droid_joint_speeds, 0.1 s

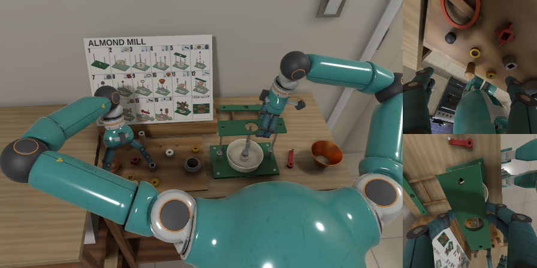R joints 123 61 -60 118 110 -92 -79, 405 -54 196, 4 17 -98, -98 21 0, 53, tips 0 -34 145, 12 34 147, -12 38 146. L joints 140 101 -121 109 -56 94 -29, 349 372 85, -47 -14 -87, 51 -85 -14, 126, tips 0 75 145, 12 -74 147, -12 -74 147. Torso joints 369. Base. Camera -191 207 890, 63 -8 -77, -9 -100 2

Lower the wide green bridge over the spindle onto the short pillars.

[-0.10, 0.05, 0.05, 0.08, -0.04, 0.13, -0.08, 0.70, 0.000, 0.000, 0.000, 0.000, 0.000, 0.000, 0.000, 0.000, 0.000, 0.00, 0.00, 0.00, 0.00, 0.00, 0.00, 0.00, 0.12, 0.000, -0.040, -0.005, 0.000, 0.037, -0.001, 0.000, 0.028, 0.000, 0.000, 0.000, 0.000, 0.00]
